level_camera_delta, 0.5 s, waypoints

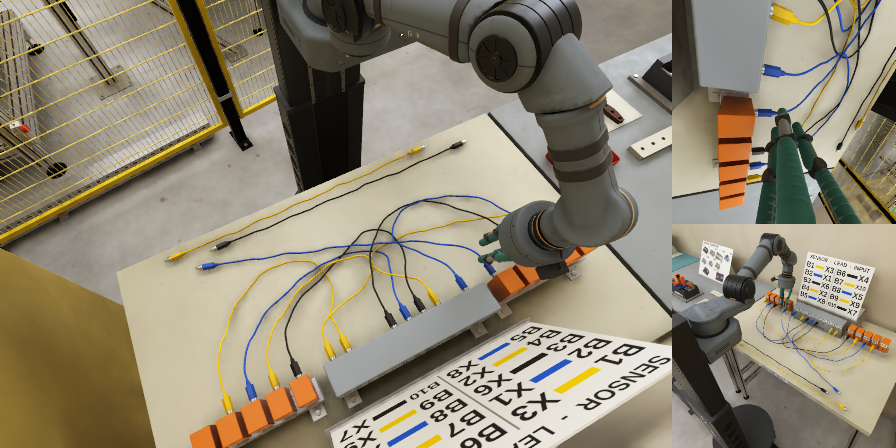R 289 719 295, -9 97 23, -98 -12 14, 25. Base. Camera 1683, -3 89 45, 100 4 0

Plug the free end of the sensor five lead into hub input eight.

R460480540501541500505 B500500500
